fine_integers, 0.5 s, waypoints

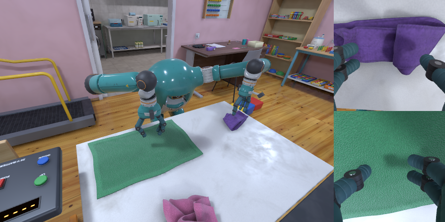R 538 -292 830, 0 5 -100, 3 100 5, 46, tips 0 -32 146, 12 31 147, -12 31 147. L 513 197 826, 5 -10 -99, 34 -93 12, 78, tips 0 49 145, 12 -47 147, -12 -47 147. Base. Camera 1036 -423 1279, -77 31 -55, 35 94 3
53835,-29205,82974,440,31380,828,4605,0,-3216,14561,1152,3099,14679,-1151,3098,14660,51292,19728,82618,29815,5350,488,7838,0,4861,14531,1151,-4682,14683,-1152,-4693,14673,0,0,0

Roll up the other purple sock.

53827,-29204,82994,440,31376,841,4662,0,-3231,14560,1151,3135,14685,-1152,3178,14656,52792,14077,84609,34449,3331,207,8011,0,4981,14504,1152,-4830,14647,-1151,-4816,14641,-3,1,0
